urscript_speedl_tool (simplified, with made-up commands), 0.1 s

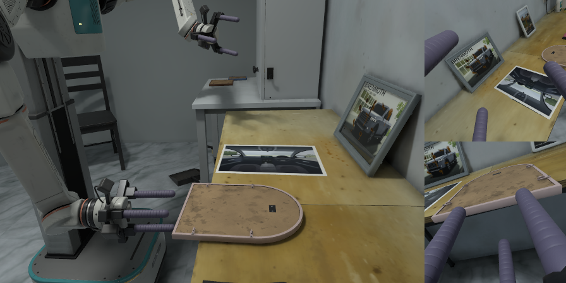R -115 373 546, 100 0 -6, -5 -49 -87, 71. L 56 37 1080, 60 14 -79, -80 5 -60, 116. Camera 376, -2 36 93, 100 5 0

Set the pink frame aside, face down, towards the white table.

right: speedl(in_tool([-0.002, -0.003, 0.050, 0.00, 0.00, 0.00]), a=5)
right: rq_move(99)
left: speedl(in_tool([0.000, 0.000, 0.000, 0.00, 0.00, 0.00]), a=5)
left: rq_move(0)
